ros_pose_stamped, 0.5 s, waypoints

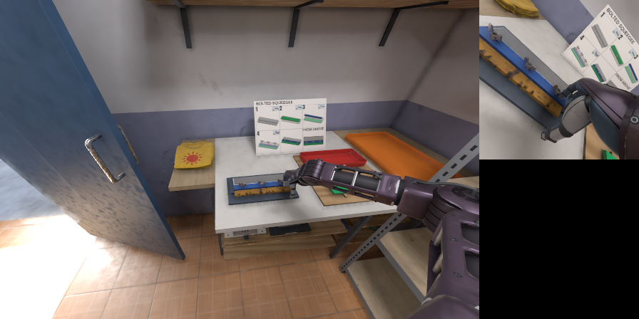R 543 -270 60, 0 0 -100, 100 -2 0, 43, tips 13 1 105, 13 77 105, 5 37 63, -8 34 56, -18 33 50. Base. Camera 136 -15 556, 78 -11 -62, -14 -99 0
pose: {position: {x: 0.5433, y: -0.2695, z: 0.0596}, orientation: {x: 0.713, y: 0.701, z: 0.000, w: 0.001}}
gripper: {position: 0.0430}
thumb: {thumb_x: 0.0127, thumb_y: 0.0013, thumb_z: 0.1048}
index: {index_x: 0.0131, index_y: 0.0772, index_z: 0.1053}
middle: {middle_x: 0.0053, middle_y: 0.0367, middle_z: 0.0627}
ring: {ring_x: -0.0084, ring_y: 0.0337, ring_z: 0.0558}
little: {little_x: -0.0181, little_y: 0.0330, little_z: 0.0501}
base: {forward: 0.0000, left: 0.0000, turn_left: 0.000}

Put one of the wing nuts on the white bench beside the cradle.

pose: {position: {x: 0.5519, y: -0.2653, z: 0.0808}, orientation: {x: 0.713, y: 0.701, z: 0.000, w: 0.002}}
gripper: {position: 0.0428}
thumb: {thumb_x: 0.0128, thumb_y: 0.0014, thumb_z: 0.1044}
index: {index_x: 0.0130, index_y: 0.0773, index_z: 0.1052}
middle: {middle_x: 0.0053, middle_y: 0.0367, middle_z: 0.0628}
ring: {ring_x: -0.0084, ring_y: 0.0338, ring_z: 0.0561}
little: {little_x: -0.0179, little_y: 0.0330, little_z: 0.0502}
base: {forward: -0.0001, left: 0.0000, turn_left: 0.000}
